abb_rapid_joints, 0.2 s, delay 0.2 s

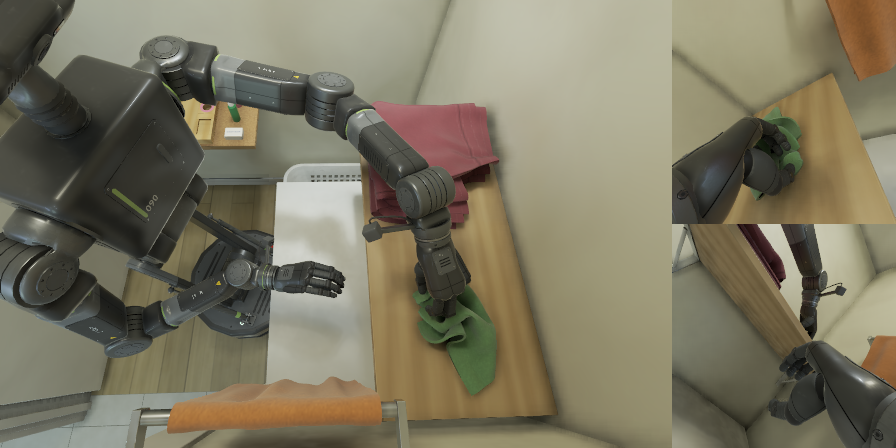R joints -1 15 -42 112 -80 -34 73, 452 -38 221, 89 4 -45, 43 25 87, 45, tips 15 17 124, 21 77 125, 4 77 125, -13 77 122, -28 79 110. L joints 85 11 -68 58 79 -57 -6, 639 -36 379, 12 -14 -98, -64 75 -18, 20, tips 16 -34 121, 23 -69 124, 6 -68 123, -10 -40 63, -21 -39 57. Torso joints 384. Base. Camera 490 -196 987, -10 38 -92, 95 31 3
T_ROB_R: MoveAbsJ [-1.1,14.9,-41.6,111.8,-80.5,-33.7,72.5], vmax, fine, tool0;
T_ROB_R: g_MoveTo 44.7;
T_ROB_R: Set_thumb [14.9,17.2,124.3];
T_ROB_R: Set_index [20.8,76.8,125.0];
T_ROB_R: Set_middle [3.9,76.9,125.4];
T_ROB_R: Set_ring [-12.8,77.3,121.6];
T_ROB_R: Set_little [-27.7,79.3,109.5];
T_ROB_L: MoveAbsJ [84.7,11.5,-68.4,58.5,79.0,-57.0,-6.3], vmax, fine, tool0;
T_ROB_L: g_MoveTo 20.2;
T_ROB_L: Set_thumb [16.2,-33.6,121.5];
T_ROB_L: Set_index [22.9,-69.2,124.3];
T_ROB_L: Set_middle [5.7,-68.5,123.1];
T_ROB_L: Set_ring [-10.3,-40.2,62.9];
T_ROB_L: Set_little [-21.1,-39.0,57.1];
Set_torso [383.9];
Set_base [0.0,0.0,0.0];

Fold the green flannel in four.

T_ROB_R: g_MoveTo 44.8;
T_ROB_R: Set_thumb [15.0,16.9,124.3];
T_ROB_R: Set_index [20.8,76.9,125.0];
T_ROB_R: Set_middle [3.9,76.4,125.3];
T_ROB_R: Set_ring [-12.8,76.9,121.6];
T_ROB_R: Set_little [-27.7,79.5,109.5];
T_ROB_L: MoveAbsJ [84.2,11.4,-68.5,58.4,78.8,-56.7,-6.4], vmax, fine, tool0;
T_ROB_L: g_MoveTo 23.3;
T_ROB_L: Set_thumb [15.0,-28.8,123.8];
T_ROB_L: Set_index [23.0,-67.7,125.4];
T_ROB_L: Set_middle [5.7,-66.2,123.7];
T_ROB_L: Set_ring [-10.2,-41.3,58.7];
T_ROB_L: Set_little [-21.0,-40.8,53.0];
Set_base [0.1,-0.1,0.0];
